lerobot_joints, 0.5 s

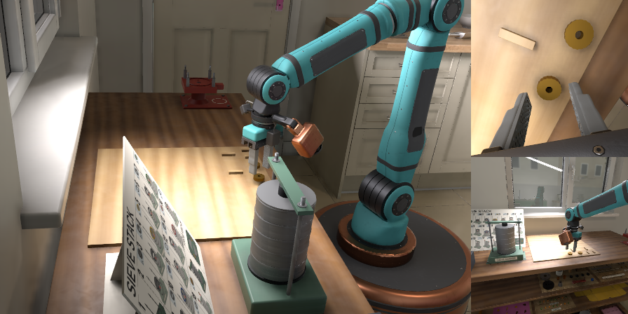R joints -6 -6 120 0 66 -109, 560 54 51, -1 0 -100, -91 -42 1, 44. Camera 1098 1099 647, -37 -82 -44, -93 37 7
{"j1.pos": -6.1, "j2.pos": -6.1, "j3.pos": 119.9, "j4.pos": 0.2, "j5.pos": 66.5, "j6.pos": -108.7, "grip.pos": 40}

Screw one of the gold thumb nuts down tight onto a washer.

{"j1.pos": -6.3, "j2.pos": -5.8, "j3.pos": 120.5, "j4.pos": 0.2, "j5.pos": 65.7, "j6.pos": -108.5, "grip.pos": 40}
